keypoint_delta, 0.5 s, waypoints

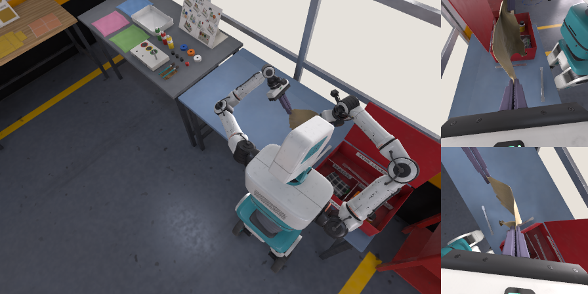R 425 1104 707, -3 97 26, 99 0 11, 2. L 284 1190 865, 48 76 -44, -69 1 -73, 2. Base. Camera 1489, -7 87 48, 100 8 0

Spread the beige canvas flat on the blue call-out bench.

R513513503485500488472500499 L502452497466532535461532527 B500500500
